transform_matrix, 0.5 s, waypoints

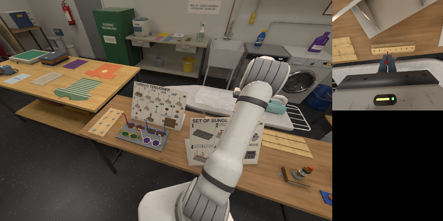R 492 -450 1084, -4 2 -100, 55 83 0, 3. Base. Head -13 44. Camera 4 132 1636, 70 -16 -69, -22 -97 0
matrix: -0.832 0.553 -0.042 0.492 0.552 0.833 0.025 -0.450 0.049 -0.003 -0.999 1.084; gripper: 0.003
base: 0.000 0.000 0.000
head: -0.226 0.767

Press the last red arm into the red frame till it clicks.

matrix: -0.837 0.545 -0.047 0.539 0.544 0.838 0.039 -0.254 0.061 0.007 -0.998 1.094; gripper: 0.000
